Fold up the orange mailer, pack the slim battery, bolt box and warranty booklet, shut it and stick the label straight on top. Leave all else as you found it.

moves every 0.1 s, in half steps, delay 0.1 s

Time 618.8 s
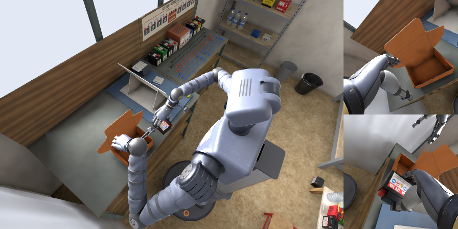C558 R505737378496600495430494429080t516498624i520593625m504593625r488593621l472594607e586689443 L467708330501600499579499439096t516512623i521394624m504394626r487393621l472395602e490711254

R415504441499496502500e407518457
R415502441499496502500e410514453
R417504442501494502500e413510448
R417504442501494502500e415504443
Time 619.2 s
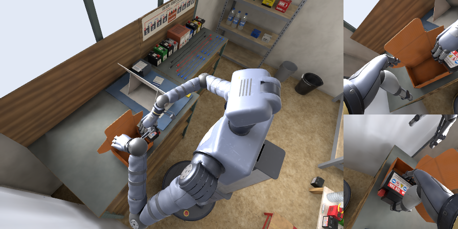C558 R486740365495600495433493427080t516498624i520593625m504593625r488593621l472594607e565693432 L467708330501600499579499439096t516512623i521394624m504394626r487393621l472395602e490711254

R417502442501494502500e420500437
R420504444501494502500e427500433
R426512450499496502500e436500433
R444514462499496502500e451498445
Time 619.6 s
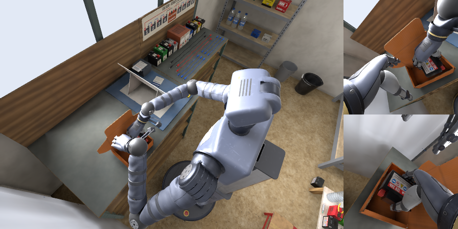C558 R468742353496600495436493423080t516498624i520593625m504593625r488593621l472594607e549693417 L467708330501600499579499439096t516512623i521394624m504394626r487393621l472395602e490711254

R472504481
Rt498549493i500474499r501492501
hold
hold
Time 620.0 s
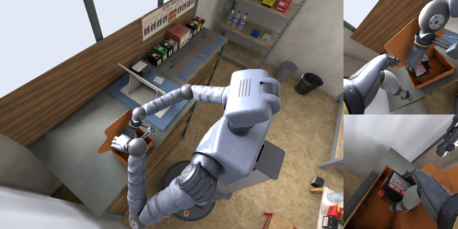C558 R462745349495600495437493423080t516498624i521593625m504593625r488593622l472594607e546693413 L467708330501600499579499439096t516512623i521394624m504394626r487393621l472395602e490711254

Rr501493500l499499500
hold
R502496501
R503496503
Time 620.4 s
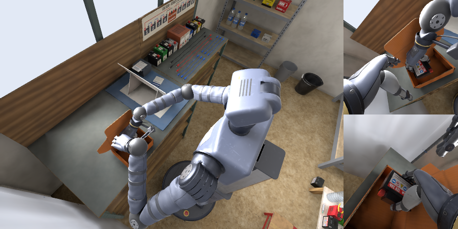C558 R462745349495600495437493423080t516498624i521593625m504593625r488593622l472594607e546693413 L467708330501600499579499439096t516512623i521394624m504394626r487393621l472395602e490711254

hold
hold
hold
hold
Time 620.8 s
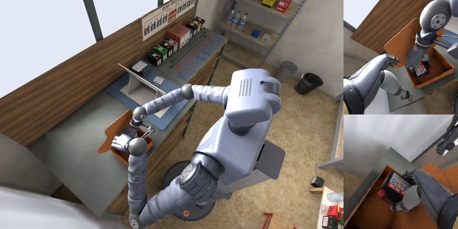C558 R462745350495600494437492423080t516498624i521593625m504593625r488593622l472594607e546693413 L467708330501600499579499439096t516512623i521394624m504394626r487393621l472395602e490711254

hold
hold
hold
hold
hold
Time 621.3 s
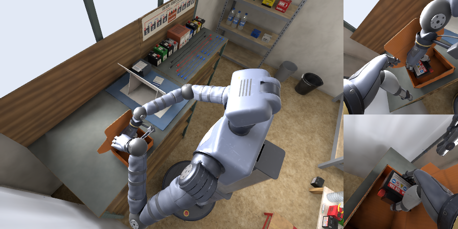C558 R462745350495600495437493423080t516498624i521593625m504593625r488593622l472594607e546693413 L467708330501600499579499439096t516512623i521394624m504394626r487393621l472395602e490711254

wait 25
Rt497549493m501486499r500494500l501500500
hold
hold
Rl499501500
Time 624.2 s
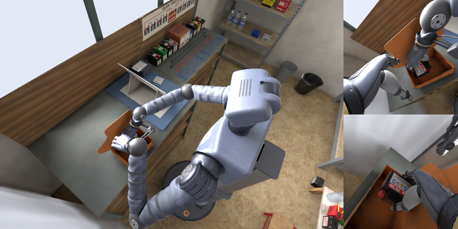C558 R462745350495600495437493423080t513498624i521593625m505593625r488594622l473596607e546693413 L467708330501600499579499439096t516512623i521394624m504394626r487393621l472395602e490711254

Rt500548494
hold
hold
Rt501548494
hold
hold
Rt502548494
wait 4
R502526499500496500500t503548494m500486499l499500500
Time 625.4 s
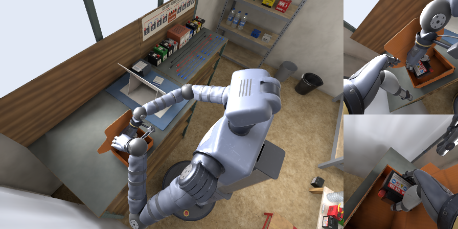C558 R462745350495600494437492422080t514498624i521593625m505593625r488594622l473596607e546693413 L467708330501600499579499439096t516512623i521394624m504394626r487393621l472395602e490711254

R502560499500494500500
R502576499500496500500
R500572500
R502566501
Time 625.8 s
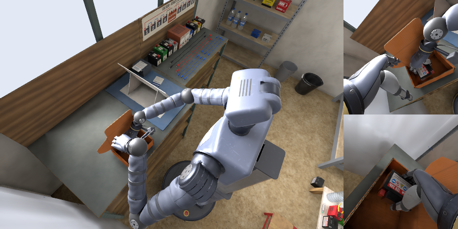C558 R462763350495600494439493421080t516498624i521593625m504593626r488593622l472595607e547700407 L467708330501600499579499439096t516512623i521394624m504394626r487393621l472395602e490711254

R502556499
R502536499
R502518499
R504516501
